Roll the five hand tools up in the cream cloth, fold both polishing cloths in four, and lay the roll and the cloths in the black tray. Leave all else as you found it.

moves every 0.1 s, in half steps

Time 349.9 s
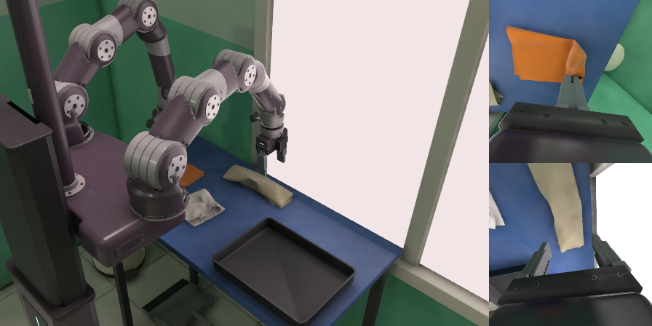C535 R526738580505600506568493573079e496635532 L439742613487599511424483562002e431620588

L529498472504500505500
L527502473504500505500
L529506475505500506500
L527510473506500508500
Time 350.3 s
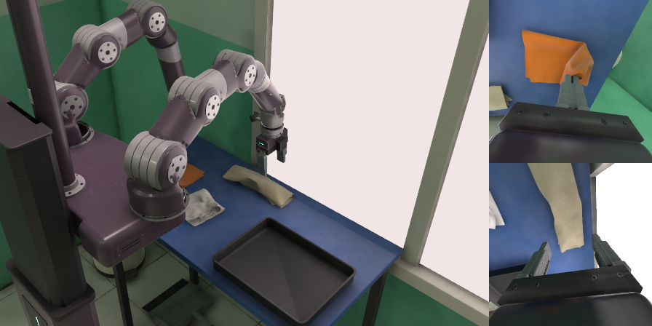C535 R526738580505600506568493573079e496635532 L445743607482597514424477561002e437621583

L526512475506500508500
L524514476505500506500
L522514480507500505500
L516510485505500503500
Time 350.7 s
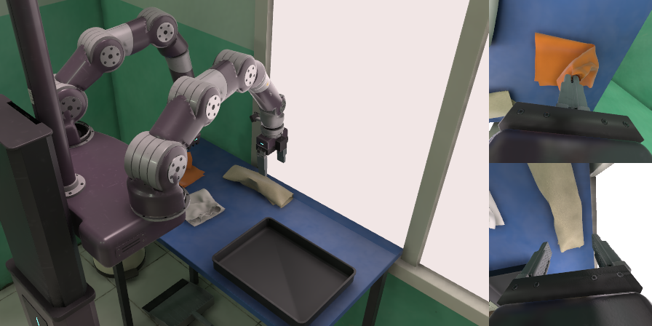C535 R526738580505600506568493573079e496635532 L450746603478596518426471560002e444626578

L511506489502500503500
hold
L500498497
hold
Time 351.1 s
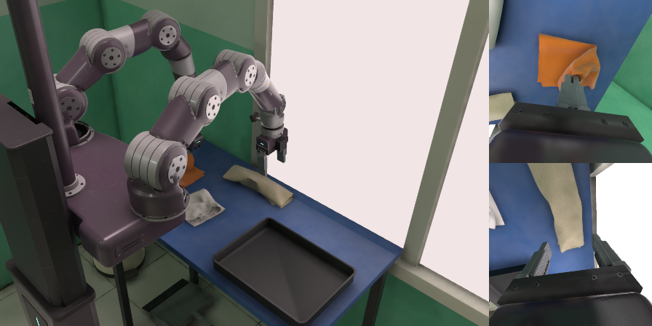C535 R526738580505600506568493573079e496635532 L452747602476595520426469560002e446627576

hold
hold
hold
hold
L497498500
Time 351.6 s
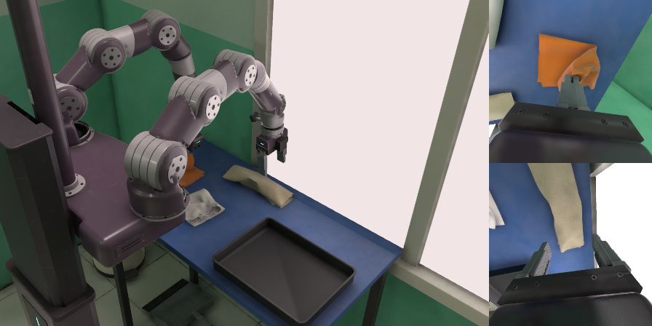C535 R526738580505600506568493573079e496635532 L452747602476595519426469560002e446627576

hold
hold
hold
L500502497501500502500
L503506495502500503500
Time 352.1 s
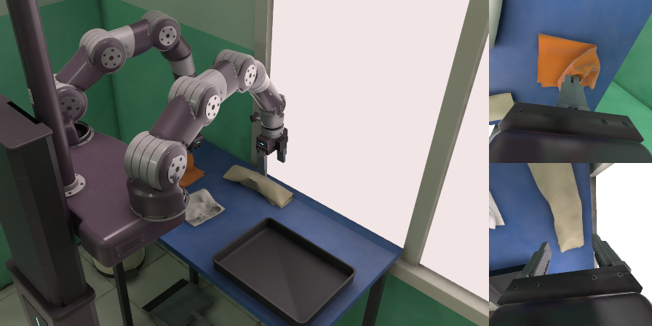C535 R526738580505600506568493573079e496635532 L452748602476595520426469560002e446627576

L507510489505500506500
L510514487506500508500
L512518486507500509500
L512520486510500510500
